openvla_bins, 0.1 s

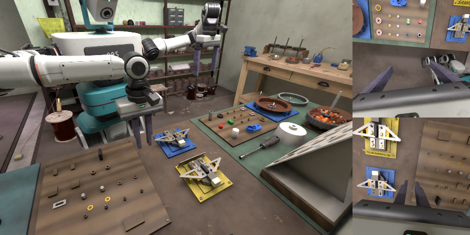R -110 86 555, -2 85 52, -87 24 -42, 25. L 148 -241 839, -2 86 52, -74 34 -59, 128. Base. Camera 444, 2 -85 -52

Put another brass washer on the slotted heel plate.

118 139 112 128 128 128 49 128 128 128 128 128 128 255 128 128 128
